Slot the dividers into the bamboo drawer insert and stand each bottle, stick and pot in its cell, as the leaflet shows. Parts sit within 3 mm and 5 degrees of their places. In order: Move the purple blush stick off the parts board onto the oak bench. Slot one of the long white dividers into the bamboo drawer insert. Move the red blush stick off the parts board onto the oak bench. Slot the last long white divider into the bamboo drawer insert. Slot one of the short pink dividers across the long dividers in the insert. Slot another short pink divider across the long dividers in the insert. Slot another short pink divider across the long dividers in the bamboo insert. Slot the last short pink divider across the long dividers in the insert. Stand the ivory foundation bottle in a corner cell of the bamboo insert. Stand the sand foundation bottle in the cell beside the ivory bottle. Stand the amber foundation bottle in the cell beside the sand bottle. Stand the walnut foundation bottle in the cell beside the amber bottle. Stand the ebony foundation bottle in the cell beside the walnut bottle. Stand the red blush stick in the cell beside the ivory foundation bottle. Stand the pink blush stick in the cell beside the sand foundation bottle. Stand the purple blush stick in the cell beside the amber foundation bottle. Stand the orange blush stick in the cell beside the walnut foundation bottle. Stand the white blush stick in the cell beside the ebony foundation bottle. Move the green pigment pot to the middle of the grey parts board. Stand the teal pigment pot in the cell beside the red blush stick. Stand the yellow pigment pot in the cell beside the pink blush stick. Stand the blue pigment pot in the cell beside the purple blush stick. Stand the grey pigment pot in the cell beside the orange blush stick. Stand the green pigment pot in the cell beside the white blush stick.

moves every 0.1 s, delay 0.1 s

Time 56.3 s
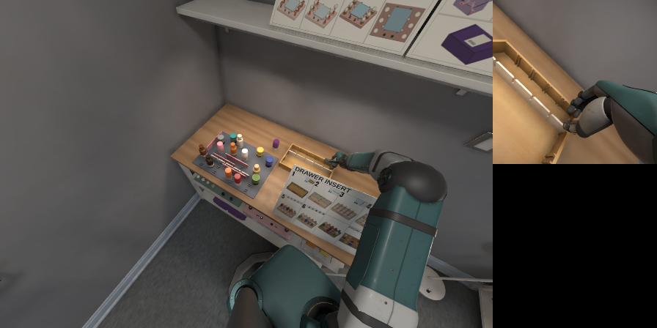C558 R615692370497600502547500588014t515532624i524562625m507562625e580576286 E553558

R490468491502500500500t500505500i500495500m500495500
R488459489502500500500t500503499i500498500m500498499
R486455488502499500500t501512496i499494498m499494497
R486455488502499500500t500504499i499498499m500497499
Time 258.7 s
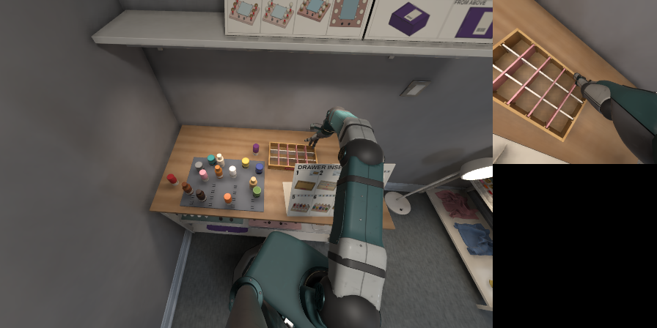C558 R590683385488582443517558580021t559602575i526638603m504639615e573590311 E535558

Rt501492506i494479516m499479513
Rt497478513i490448526m499431514
Rt487465513i493423519m501404481
Rt473457504i497430506m503425454
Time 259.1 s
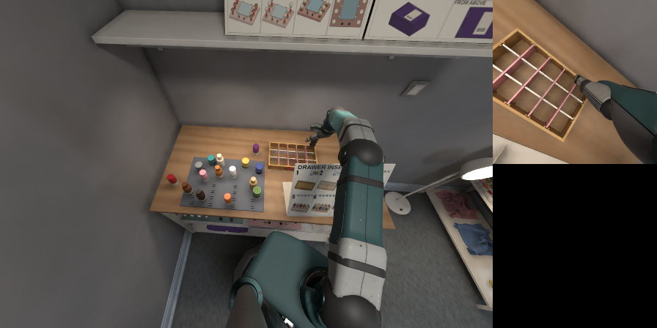C558 R590683385488582443517558580007t556595581i520617618m503618624e573590311 E535558

Rt471461497i501459497m502467455
Rt478475494i501485497
Rt490489496i500495498m500499492
Rt494497496
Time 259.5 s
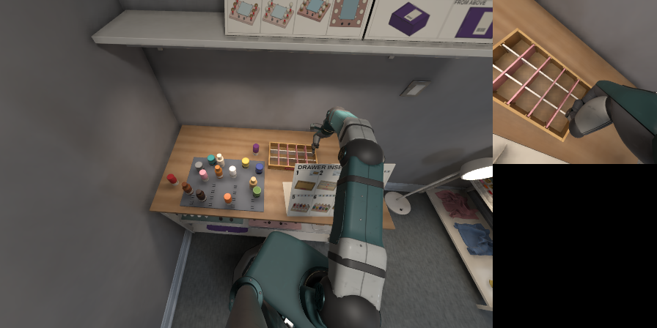C558 R590683385488582443517558580000t528548585i517549625m506544577e573590311 E535558

R498500502502500499500t497498498m500500499
R494501505505499499500t498498498i500498500
R488501510509498498500
R482502516513498497500
